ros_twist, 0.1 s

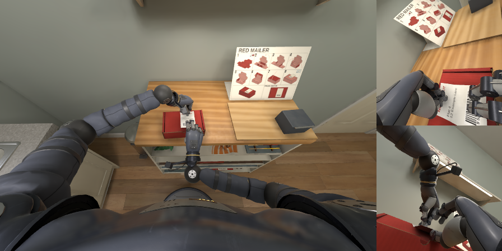R 452 -1 979, 92 9 -37, 38 -13 91, 20, tips 16 27 125, 24 62 126, 6 62 125, -10 40 65, -21 39 59. L 545 9 960, 1 -1 -100, -70 72 -1, 0, tips 15 -47 118, 25 -45 124, 4 -45 123, -10 -42 60, -22 -40 55. Base. Head 0 57. Camera 119 0 1495, 54 0 -84, 0 -100 0

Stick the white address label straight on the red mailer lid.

right_twist: {linear: {x: -0.071, y: -0.013, z: 0.007}, angular: {x: -0.07, y: -0.01, z: 0.07}}
right_gripper: {position: 0.017}
right_thumb: {thumb_x: -0.005, thumb_y: 0.015, thumb_z: -0.004}
right_index: {index_x: 0.000, index_y: 0.000, index_z: 0.000}
right_middle: {middle_x: 0.000, middle_y: 0.000, middle_z: 0.000}
right_ring: {ring_x: 0.000, ring_y: 0.000, ring_z: 0.000}
right_little: {little_x: 0.000, little_y: 0.000, little_z: 0.000}
left_twist: {linear: {x: 0.000, y: 0.000, z: 0.000}, angular: {x: 0.00, y: 0.00, z: 0.00}}
left_gripper: {position: 0.000}
left_thumb: {thumb_x: 0.000, thumb_y: 0.000, thumb_z: 0.000}
left_index: {index_x: 0.000, index_y: 0.000, index_z: 0.000}
left_middle: {middle_x: 0.000, middle_y: 0.000, middle_z: 0.000}
left_ring: {ring_x: 0.000, ring_y: 0.000, ring_z: 0.000}
left_little: {little_x: 0.000, little_y: 0.000, little_z: 0.000}
cmd_vel: {linear: {x: 0.000, y: 0.000}, angular: {z: 0.00}}
head: {pan: 0.00, tilt: 0.00}
